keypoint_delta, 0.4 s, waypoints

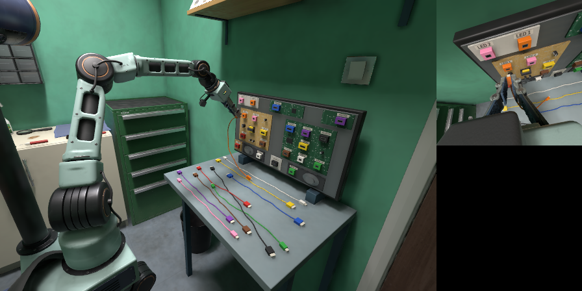R 89 206 943, 58 69 43, 59 0 -81, 12. Base. Camera 488, 1 37 93, 100 -2 0

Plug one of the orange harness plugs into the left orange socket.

R517500510507499492493499511 B500500500
